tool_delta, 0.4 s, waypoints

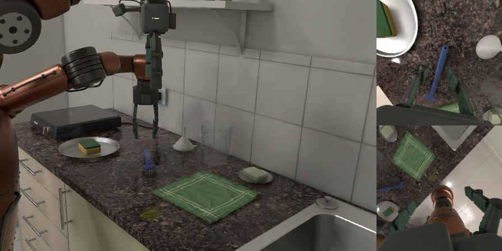R -80 170 900, 0 100 0, 18 0 -98, 138. L -151 463 1386, 0 100 -1, 99 0 16, 56. Camera 566, 1 29 96, 100 -4 0

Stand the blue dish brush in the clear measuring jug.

R500500500 L500507579500502502500
